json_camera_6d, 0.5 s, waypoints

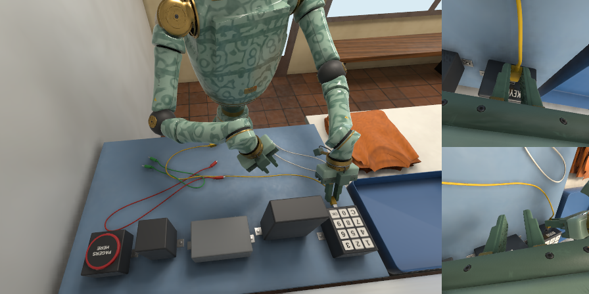R 163 64 683, 56 47 68, 76 -61 -20, 26. L 369 167 687, 8 91 41, 99 -10 4, 16. Base. Camera 709, -2 -59 -80
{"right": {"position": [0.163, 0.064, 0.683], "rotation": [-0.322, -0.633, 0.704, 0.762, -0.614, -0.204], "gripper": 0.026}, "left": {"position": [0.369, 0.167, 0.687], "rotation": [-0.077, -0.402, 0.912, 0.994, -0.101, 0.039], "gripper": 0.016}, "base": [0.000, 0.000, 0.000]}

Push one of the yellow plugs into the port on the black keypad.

{"right": {"position": [0.163, 0.064, 0.683], "rotation": [-0.322, -0.633, 0.704, 0.762, -0.615, -0.204], "gripper": 0.026}, "left": {"position": [0.371, 0.180, 0.681], "rotation": [-0.078, -0.401, 0.913, 0.994, -0.101, 0.040], "gripper": 0.000}, "base": [0.000, 0.000, 0.000]}
